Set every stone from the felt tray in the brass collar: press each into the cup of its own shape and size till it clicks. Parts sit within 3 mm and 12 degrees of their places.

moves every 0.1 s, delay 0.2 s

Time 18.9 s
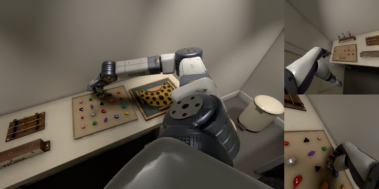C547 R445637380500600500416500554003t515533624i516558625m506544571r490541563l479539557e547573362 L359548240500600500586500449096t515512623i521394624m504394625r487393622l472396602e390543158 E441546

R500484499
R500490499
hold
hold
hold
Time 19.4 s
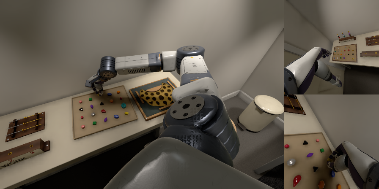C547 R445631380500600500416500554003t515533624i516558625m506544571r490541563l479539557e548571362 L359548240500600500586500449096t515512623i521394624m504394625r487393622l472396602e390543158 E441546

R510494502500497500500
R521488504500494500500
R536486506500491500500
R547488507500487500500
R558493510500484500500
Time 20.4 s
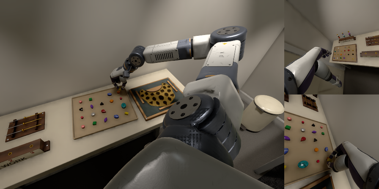C547 R477626385500600500403500526003t515533624i516558625m506544571r490541563l479539557e573550353 L359548240500600500586500449096t515512623i521394624m504394625r487393622l472396602e390543158 E441546

R566500511499482500500
R566500511499481500500
R563500511499482500500
R556500509500483500500
R545502508500486500500
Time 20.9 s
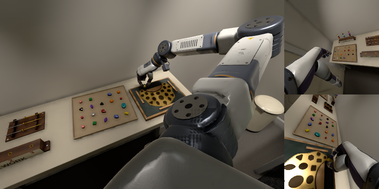C547 R510626391500600500400500496003t515533624i516558625m506544571r490541563l479539557e585542343 L359548240500600500586500449096t515512623i521394624m504394625r487393622l472396602e390543158 E441546

R536504506500489500500
R525506504499493500500
R517506503500495499500
R510506502500497499500
R506504501
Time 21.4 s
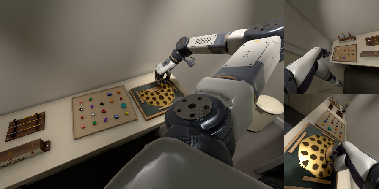C547 R532627394499600500403499474003t515533624i516558625m506544571r490541563l479539557e588543340 L359548240500600500586500449096t515512623i521394624m504394625r487393622l472396602e390543158 E441546

R503503501
hold
hold
hold
hold
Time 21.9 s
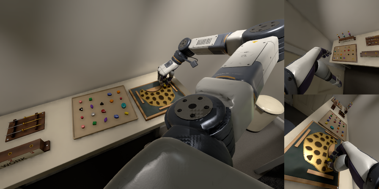C547 R535629395500600500404500472003t515533624i516558625m506544571r490541563l479539557e588544341 L359548240500600500586500449096t515512623i521394624m504394625r487393622l472396602e390543158 E441546

R502502500
R504505500500501500500
R503507500
R501507500
R500506500
R500505500
R500503500
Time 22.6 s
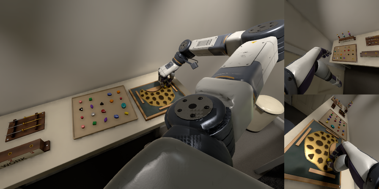C547 R536631395500600500404500473003t515533624i516558625m506544571r490541563l479539557e587544341 L359548240500600500586500449096t515512623i521394624m504394625r487393622l472396602e390543158 E441546

hold
hold
Rt500501500i500499500
R500500500t501500500i500499500
R500499500t500498500i500502500
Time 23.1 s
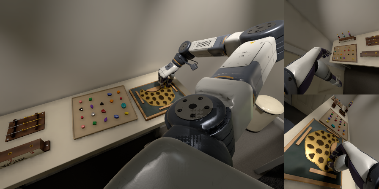C547 R536633395500600500404500473003t515533624i516558625m506544571r490541563l479539557e587545341 L359548240500600500586500449096t515512623i521394624m504394625r487393622l472396602e390543158 E441546

R500498500t500498500
R500494500t500498500
R500490500
R500491500i499502500m500500501r500500501l500500501
R500495500m500500502r500500502
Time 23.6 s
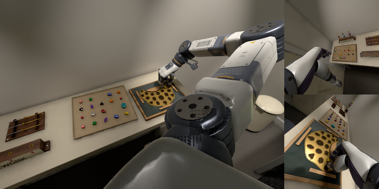C547 R536632395500600500404500473005t515531624i516560625m506544571r490541563l479539557e587544341 L359548240500600500586500449096t515512623i521394624m504394625r487393622l472396602e390543158 E441546

R500498501i499502500l500500502
Rm500500502r500499501
hold
Rr500500501
Ri500501500
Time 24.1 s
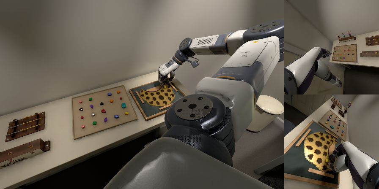C547 R536629395500600500404500473007t515531624i515562625m507544574r490540565l478539559e588544340 L359548240500600500586500449096t515512623i521394624m504394625r487393622l472396602e390543158 E441546

Rt500505500i500496500
hold
Rt500505500
Rt500505500i500496500
Rt500504500i500496500
Rt500504500i500496500
Rt500505500i500495500
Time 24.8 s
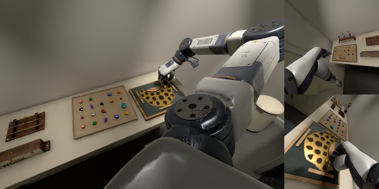C547 R536629395500600500404500473000t515536624i516558625m507544574r490541566l478539560e588544340 L359548240500600500586500449096t515512623i521394624m504394625r487393622l472396602e390543158 E441546

Ri500496500
R500503500t501504499i501496499r500500499
R500508500t501509497i502491497m500500498r500500498l501500498
R500512500m500500497r500500497
R500514500t500505498i500495498m500500497r500500497l501500497
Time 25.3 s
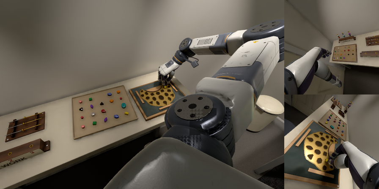C547 R536629395500600500404500473000t515541625i516553626m507544574r490541566l478539560e588544340 L359548240500600500586500449096t515512623i521394624m504394625r487393622l472396602e390543158 E441546

R500515499t501507497i501492497m500500497r500500497
R500515500t501507498m500500497r500500497l500500498
Rr500501498l500501498
hold
hold
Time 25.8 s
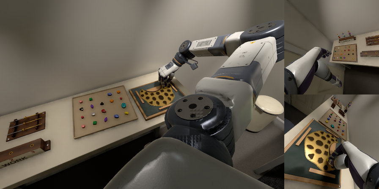C547 R536631396499600501404500473000t514542624i517553626m507544569r490540561l479539556e587545343 L359548241500600500586500449096t515512623i521394624m504394625r487393622l472396602e390543159 E441546

R499505500t501505498i501494498
R498496499t500502499i500498499
R493490495499496500500t500499500i500501500
R486486488499493500500t500494500i499506500m500500501r500499501l500499501
R476487479500488500500t500483500i498517500m500500503r500500502l500499502
R468492472500484500500i499515500m500500504r499500503l500499504
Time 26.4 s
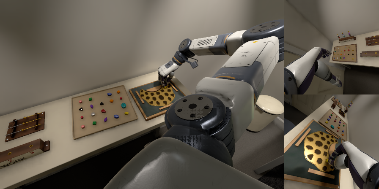C547 R535629394500600500404500471000t514541624i517554626m507544568r490541561l479540555e588544340 L359548240500600500586500449096t515512623i521394624m504394625r487393622l472396602e390543157 E441546

R460497466500480500500t501488500m500499503r499500503
R456500463499478500500i500503500m500500502
R453500461499477500500m500500502r500500502l500500501
R453500460500477500500
R453500460500477501500r500500501
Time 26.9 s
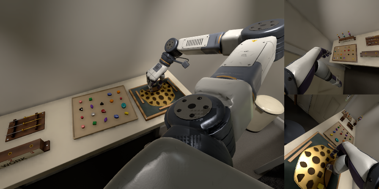C547 R518626380500600500416500445017t515524624i516569626m507543573r490541564l479539559e586544342 L359548240500600500586500449096t515512623i521394624m504394625r487393622l472396602e390543158 E441546

R454501461500478501500
R458504464499479500500
R464507469499482500500
R470509475500485500500
R477509481500489500500
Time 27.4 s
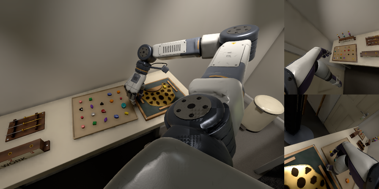C547 R495626361500600500444500417018t515524624i516569626m507543574r490541566l478539559e575551352 L359548240500600500586500449096t515512623i521394624m504394625r487393622l472396602e390543158 E441546

R485508487500492500500
R490507491500495501500
R494505495
R497504497
hold
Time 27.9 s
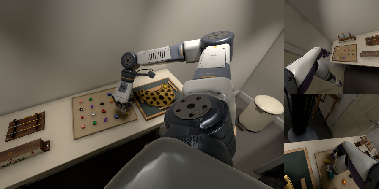C547 R485631352500600500460500408018t515524624i516569626m507543574r490541566l478539559e565557357 L359548240500600500586500449096t515512623i521394624m504394625r487393622l472396602e390543158 E441546

hold
R500500500
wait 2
R501507501500499500500t500511500i500489500
R502514501500498500500t500502500i500497499
R501515501t500502500i500496499m500500498r500500499l501500499
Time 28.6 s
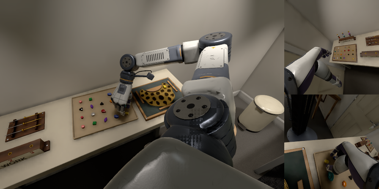C547 R484632351500600500461500408017t515524624i516569626m507543574r490541566l478539559e564558357 L359548240500600500586500449096t515512623i521394624m504394625r487393622l472396602e390543158 E441546

R500511501500499500500t500503500i500496500m499500500r500500501l501500500
R500506500t500504500i500497500
Rt500504500i500496500m500500501r500500501l500500501
Rt500504500i500497500
Rt500501500i500498500r500500499
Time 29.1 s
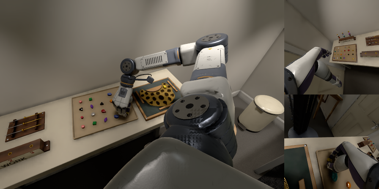C547 R484637351500600500463500407006t515531624i516561625m506543574r490540566l479539559e563559358 L359548240500600500586500449096t515512623i521394624m504394625r487393622l472396602e390543158 E441546

Rt500501499i500497499m500500499r500500498l500500499
Rt500502499m500500498l500500498
Rr500500498
Rm500500498
Rt500502500
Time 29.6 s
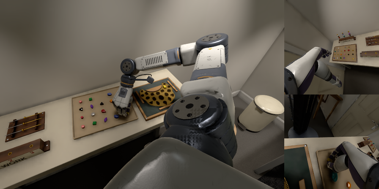C547 R484637351500600500463500407003t515533624i516558625m506543573r490540564l478539558e563559358 L359548240500600500586500449096t515512623i521394624m504394625r487393622l472396602e390543158 E441546

hold
R500497500
R500493500
R499487500
R499484500
R500487500
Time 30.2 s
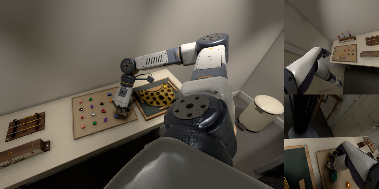C547 R484636351500600500463500407003t515533624i516558625m507544571r490540564l478539558e563559358 L359548240500600500586500449096t515512623i521394624m504394625r487393622l472396602e390543158 E441546

hold
hold
hold
R504494505500503499500
R508488511500508500500
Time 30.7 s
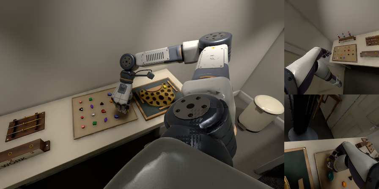C547 R484631351500600500463500407003t515533624i516558625m507544571r490540564l478539558e564558357 L359548240500600500586500449096t515512623i521394624m504394625r487393622l472396602e390543158 E441546

R514486518500514500500
R519489523500518500500
R524493529500521500500
R527497533500524500500
R528500535500525500500
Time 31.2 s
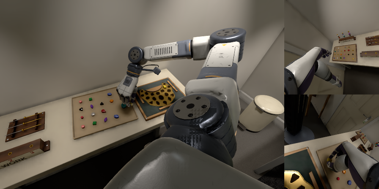C547 R490626359500600500444500417003t515533624i516558625m507544571r490540564l478539558e571553354 L359548240500600500586500449096t515512623i521394624m504394625r487393622l472396602e390543158 E441546

R527500535500526500500e520490485
R525500532500524500500
R521500527500520500500
R518503522500516500500
R513505517501512500500
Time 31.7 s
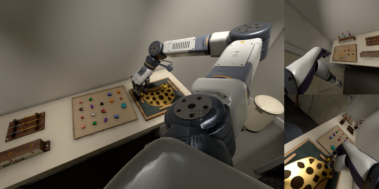C547 R504626376500600500415500447003t515533624i516558625m507544571r490540564l478539558e581547347 L359548240500600500586500449096t515512623i521394624m504394625r487393622l472396602e390543158 E441546

R509506511501509500500
R506506507500506500500
R504505504500503500500
R502504502
R500502501
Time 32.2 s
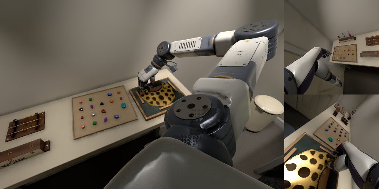C547 R509628383500600500407500463003t515533624i516558625m507544571r490540564l478539558e584545345 L359548240500600500586500449096t515512623i521394624m504394625r487393622l472396602e390543158 E441546

hold
hold
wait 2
R500503500
R500505500
R500507500
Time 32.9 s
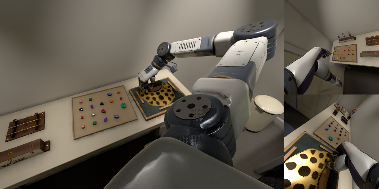C547 R509629383500600500407500463003t515533624i516558625m507544571r490540564l478539558e583546345 L359548240500600500586500449096t515512623i521394624m504394625r487393622l472396602e390543158 E441546

R500507500
R500506500
R500505500
R500503500
hold
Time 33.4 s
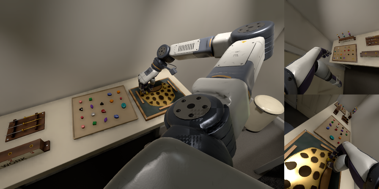C547 R509632383500600500407500463003t515533624i516558625m507544571r490540564l478539558e582546346 L359548240500600500586500449096t515512623i521394624m504394625r487393622l472396602e390543158 E441546

hold
Rt500501500i500499500
R500499500t500499500i500499500
Rt500498500i500502500
R500498500
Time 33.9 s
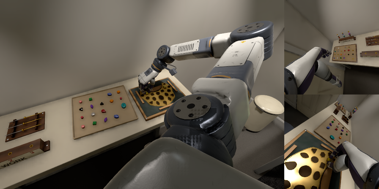C547 R509633383500600500407500463003t515533624i516559625m507544571r490540564l478539558e582546346 L359548240500600500586500449096t515512623i521394624m504394625r487393622l472396602e390543158 E441546

R500494500
R500490500i500502500m500500501r500500501l500500501
R500491501i499502500m500500502
R500494501r500500502
Rm500500502l501500501
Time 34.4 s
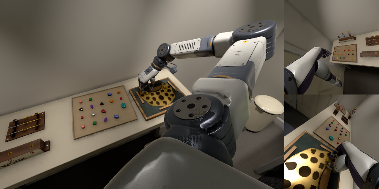C547 R509630383500600500407500463006t515531624i516561625m507544572r490540564l478539558e583546345 L359548240500600500586500449096t515512623i521394624m504394625r487393622l472396602e390543158 E441546

Ri500501500
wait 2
Rt500504500i500497500
hold
Rt500504500i500497500
Rt500504500i501496500
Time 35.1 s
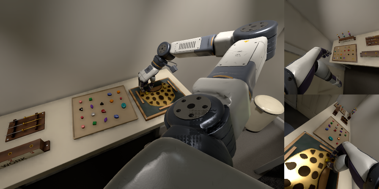C547 R509629383500600500407500463004t515533624i516561625m507544574r490540566l479539559e583546345 L359548240500600500586500449096t515512623i521394624m504394625r487393622l472396602e390543158 E441546

Rt500504500
Ri500496500
Rt500504500i500496500
Rt499504500
Rt500504500i501496500
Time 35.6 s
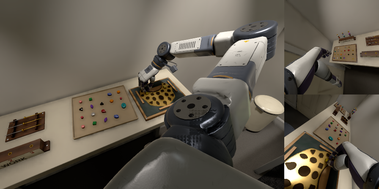C547 R509629383500600500407500463000t515538624i516556625m507544574r490540566l479539559e583546345 L359548240500600500586500449096t515512623i521394624m504394625r487393622l472396602e390543158 E441546

Rt500502499i500498499
R500503500t501507498i501493498m500500499r500500499l500500499
R500508500m500500497r500500497l501500497
R500513500t500504499i500495499
R500514500i501496499m500500497r500500497l500500497
